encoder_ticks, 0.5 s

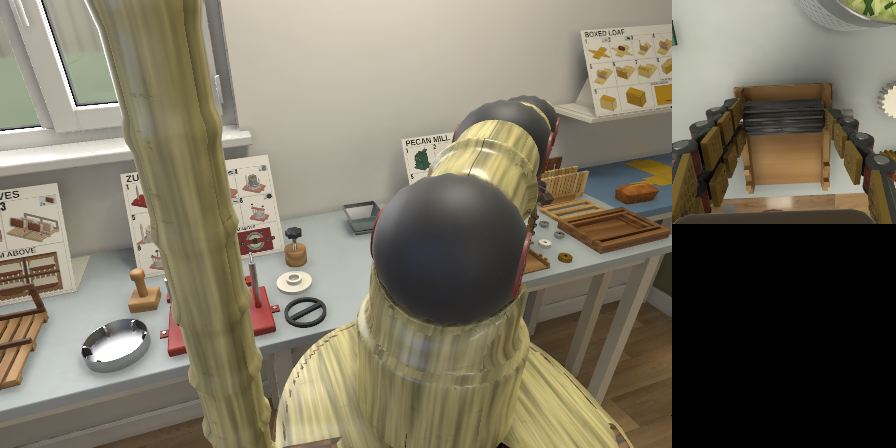R joints 42 84 4 28 0 62 -47, 665 -562 54, 1 -1 -100, 8 -100 1, 72. Torso joints 415. Base. Camera -240 148 690, 86 -17 -48, -22 -98 -4
2522,3006,2095,2368,2051,2756,1519,72,415,0,0,2048

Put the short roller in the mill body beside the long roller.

2522,2920,2118,2429,2049,2760,1520,64,415,0,0,2048
